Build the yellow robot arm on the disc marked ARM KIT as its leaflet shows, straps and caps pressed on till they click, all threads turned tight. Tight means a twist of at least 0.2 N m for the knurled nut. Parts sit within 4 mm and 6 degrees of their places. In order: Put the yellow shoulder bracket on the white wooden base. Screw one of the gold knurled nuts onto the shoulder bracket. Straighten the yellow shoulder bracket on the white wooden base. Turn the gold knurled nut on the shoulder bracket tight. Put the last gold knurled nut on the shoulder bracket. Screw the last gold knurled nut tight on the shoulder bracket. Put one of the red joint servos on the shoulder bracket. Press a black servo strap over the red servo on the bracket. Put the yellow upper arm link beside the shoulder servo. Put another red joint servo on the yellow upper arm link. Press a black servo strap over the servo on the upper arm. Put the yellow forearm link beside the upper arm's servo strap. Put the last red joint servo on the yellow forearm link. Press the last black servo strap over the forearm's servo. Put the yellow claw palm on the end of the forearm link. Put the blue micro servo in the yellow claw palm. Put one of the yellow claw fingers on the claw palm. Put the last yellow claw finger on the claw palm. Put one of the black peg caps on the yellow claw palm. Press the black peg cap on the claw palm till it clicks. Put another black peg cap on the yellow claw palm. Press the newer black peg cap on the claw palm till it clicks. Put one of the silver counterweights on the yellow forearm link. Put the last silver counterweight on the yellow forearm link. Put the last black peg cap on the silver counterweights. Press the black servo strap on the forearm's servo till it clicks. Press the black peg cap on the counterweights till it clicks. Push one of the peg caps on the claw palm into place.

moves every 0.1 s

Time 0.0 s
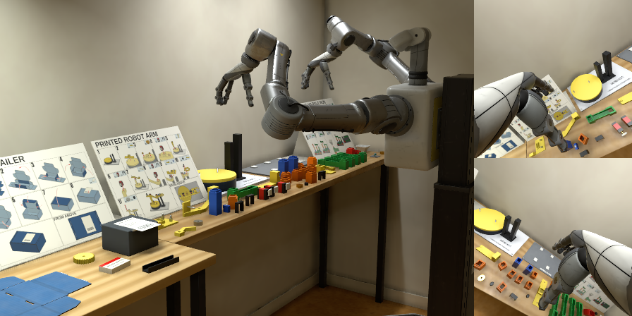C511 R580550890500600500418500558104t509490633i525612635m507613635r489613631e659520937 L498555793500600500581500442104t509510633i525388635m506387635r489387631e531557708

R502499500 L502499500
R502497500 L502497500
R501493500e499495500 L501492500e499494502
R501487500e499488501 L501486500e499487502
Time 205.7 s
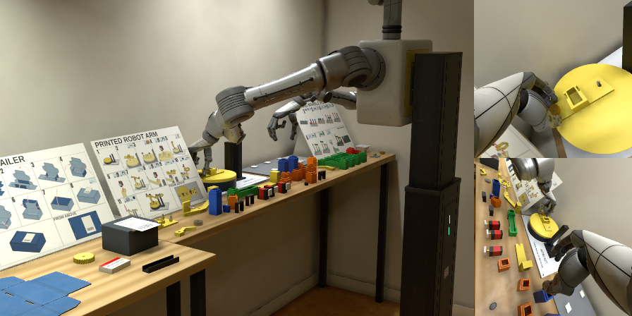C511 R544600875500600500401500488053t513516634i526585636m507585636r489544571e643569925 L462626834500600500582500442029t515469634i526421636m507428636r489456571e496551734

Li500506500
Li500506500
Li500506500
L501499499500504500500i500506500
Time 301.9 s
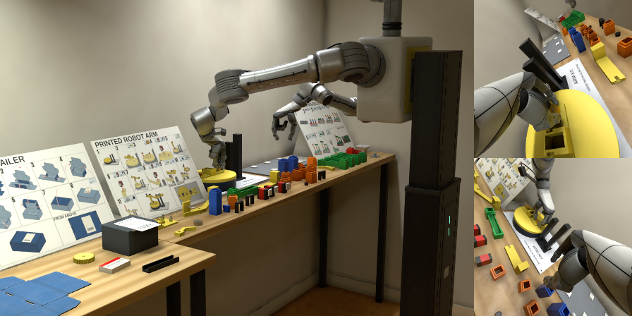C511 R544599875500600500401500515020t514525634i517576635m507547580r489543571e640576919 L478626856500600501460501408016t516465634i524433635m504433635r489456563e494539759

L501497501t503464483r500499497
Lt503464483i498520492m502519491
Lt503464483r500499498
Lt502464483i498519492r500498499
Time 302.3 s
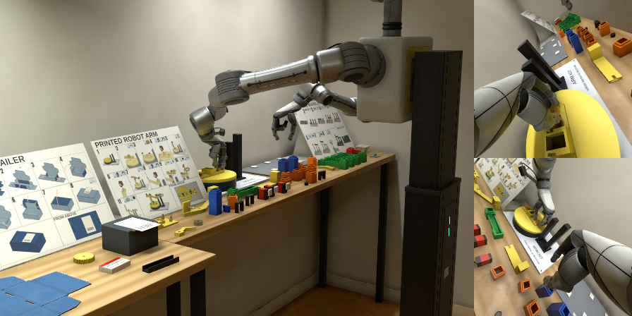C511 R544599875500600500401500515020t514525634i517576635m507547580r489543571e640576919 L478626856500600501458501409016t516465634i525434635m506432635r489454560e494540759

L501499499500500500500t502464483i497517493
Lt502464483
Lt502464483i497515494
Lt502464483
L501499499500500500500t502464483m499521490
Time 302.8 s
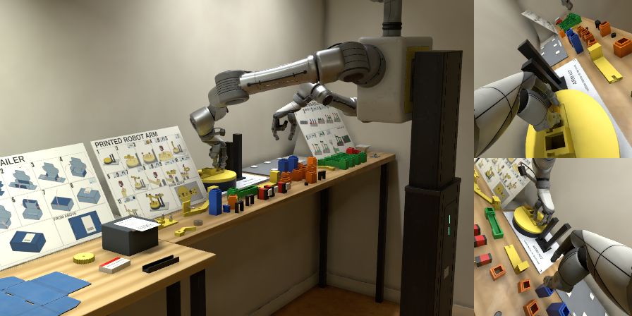C511 R544599875500600500401500515020t514525634i517576635m507547580r489543571e640576919 L479626856500600501459501409015t516465633i526436634m507431635r489453560e494540759

Lt502465483
Lt502465484
Lt501465484
L501499500t501473489i498511496m500516493
L500498501500502500500t500490497i499504499m500506498
L500497502499503500500t500501500i500499500m500500501
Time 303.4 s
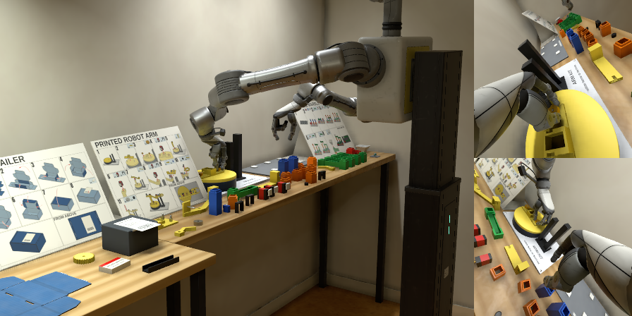C511 R544599875500600500401500515020t514525634i517576635m507547580r489543571e640576919 L479626856500600501459501409016t516465634i526436634m506431635r489453560e494540759

Lm500499500
L500498501i500499500
Lt500499499m500499499
Lt500501500i500497500m500497500
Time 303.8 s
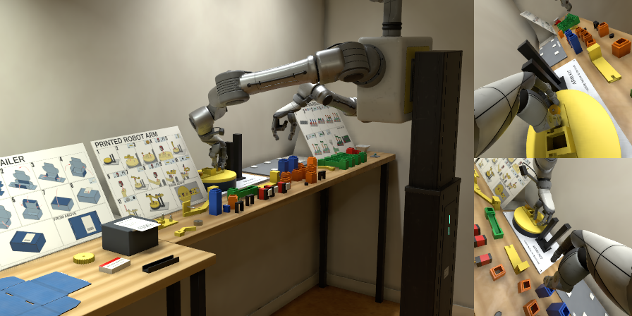C511 R544599875500600500401500515020t514525634i517576635m507547580r489543571e640576919 L478626856500600500457500410021t515468634i527433635m506429635r489453560e494540760

Lt499505500i499493500m500494500r500502503
Lt499506500i499491500m501495500r500503507
Li499495501m501498500r500503507
L501498499t500502500r500501506
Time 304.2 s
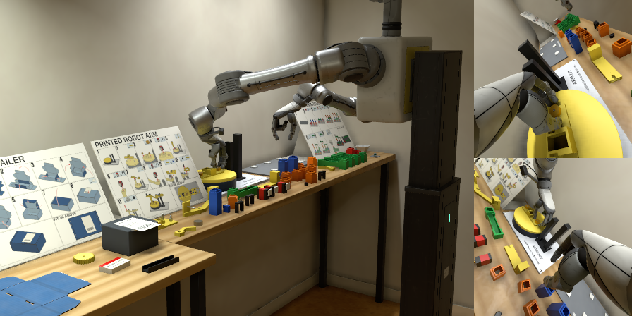C511 R544600875500600500401500515020t514525634i517576635m507547580r489543571e640576919 L478626857500600500457500410034t515474634i526425635m507424635r489456567e494540760

L501491499m500501500r500500504
L501481499t500502500i500498500m500498500
L502469499t499505500i500494500m500494500r500500502
L502459499t499508500i500491500m500491500e496475494
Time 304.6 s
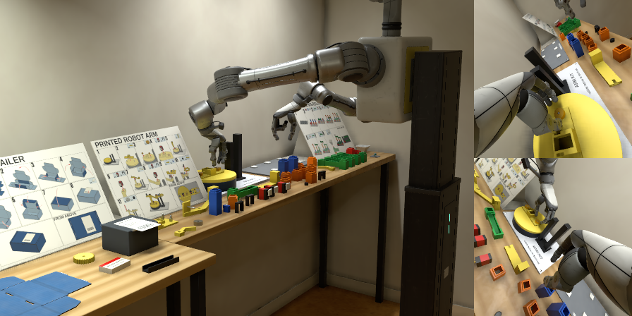C511 R544600875500600500401500515020t514525634i517576635m507547580r489543571e640576919 L478619856500600500457500410038t514477634i525422636m507422635r489456571e493536758

L503448498500498500500t498510500i500490500m500490500e495467490
L506446494500495500500t498509500i500491500m500491500e495465486
Re498500500 L514466484500486500500e497466475
L522489475499478500500e499470468
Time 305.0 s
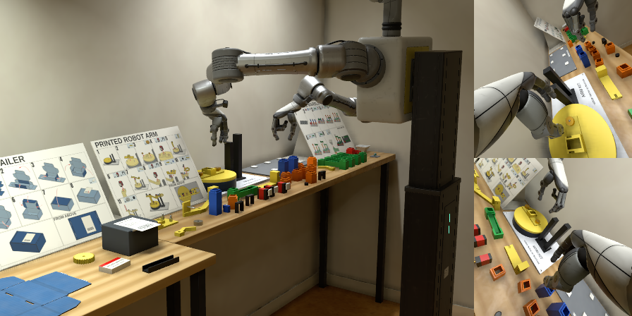C511 R544599875500600500401500515020t514525634i517576635m507547580r489543571e640576919 L481600853499600500467500406061t512487634i525411636m507410635r489456571e491520750

Re500500500 L528505471500475500500e501485467
Re500500500 L531514472500476499500e502516463
L531520472500476498500e505542461
L531524470501472499500e510556460
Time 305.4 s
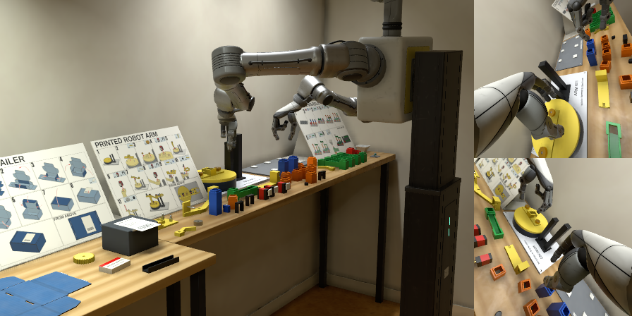C511 R544599875500600500401500515020t514525634i517576635m507547580r489543571e640576919 L493604841499600499503499400062t512488634i525410636m507410635r489456571e492523733

L534526467501469500500
L536527464500467500500
L536527464500467500500
L534527466500468500500
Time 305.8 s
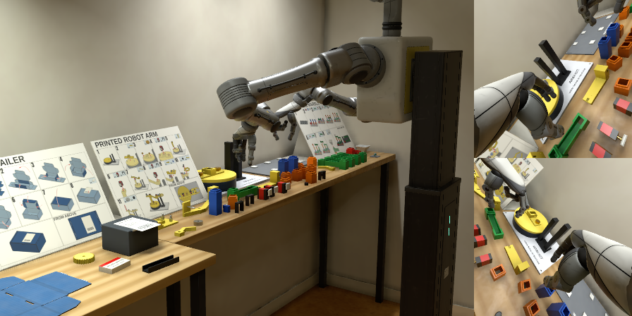C511 R544599875500600500401500515020t514525634i517576635m507547580r489543571e640576919 L508615826500600500549500413062t512488634i525410636m507410635r489456571e499547719

L532526468499470500500e520546492
L528523472499474500500e518539497
L524520476499478501500e517534499
L518517482498483501500e514528501
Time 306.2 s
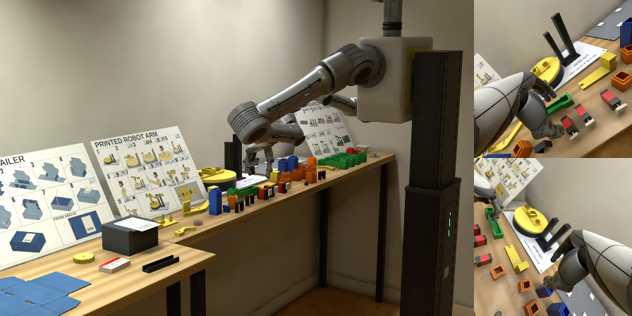C511 R544599875500600500401500515020t514525634i517576635m507547580r489543571e640576919 L519624814500600502578501438062t512488634i525410636m507410635r489456571e507564715

L513515487498488500500
L508514492
L504512496499498500500
L501508499
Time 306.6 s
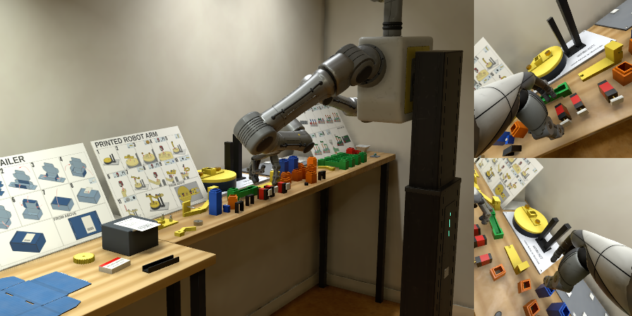C511 R544599875500600500401500515020t514525634i517576635m507547580r489543571e640576919 L523630811500600501585500447062t512488634i525410636m507410635r489456571e511571715

L501505499
L501503499
L501502500
L501501500
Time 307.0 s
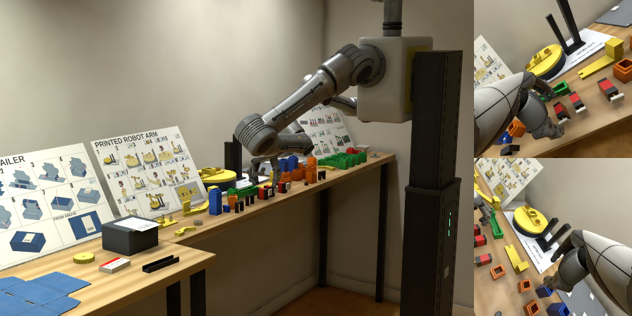C511 R544599875500600500401500515020t514525634i517576635m507547580r489543571e640576919 L523631811500600500585500447062t512488634i525410636m507410635r489456571e512571715

hold
hold
L501505500500499500500
L501510500
